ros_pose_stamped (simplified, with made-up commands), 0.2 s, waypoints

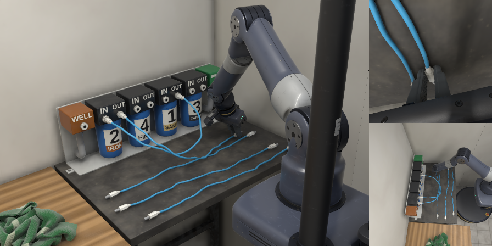R 581 -261 815, 6 -42 -91, 99 15 -1, 14. Base. Camera -456 759 1557, 72 -54 -43, -62 -79 -4
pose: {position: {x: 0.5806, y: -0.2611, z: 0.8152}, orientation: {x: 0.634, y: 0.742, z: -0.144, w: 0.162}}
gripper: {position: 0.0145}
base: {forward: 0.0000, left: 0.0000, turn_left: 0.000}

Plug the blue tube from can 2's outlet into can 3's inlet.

pose: {position: {x: 0.5806, y: -0.2611, z: 0.8192}, orientation: {x: 0.633, y: 0.743, z: -0.143, w: 0.164}}
gripper: {position: 0.0001}
base: {forward: 0.0005, left: 0.0001, turn_left: -0.001}
